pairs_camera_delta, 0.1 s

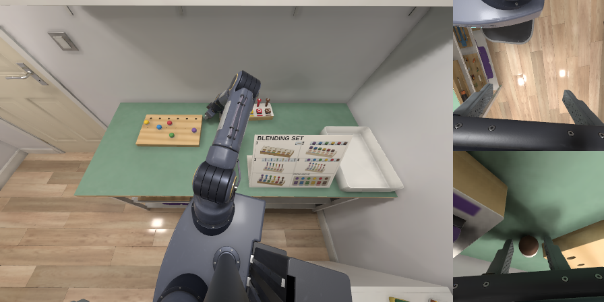R -123 -241 1027, -46 14 88, -57 71 -42, 47. L -351 405 319, 0 50 87, -26 84 -48, 110. Base. Head -75 60. Camera 1588, 0 -50 -87

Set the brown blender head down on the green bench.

R: position x=+0 y=+0 z=+0 grip=-29 | L: position x=+0 y=+0 z=+0 rotation rx=+0.1 ry=+0.0 rz=+0.0
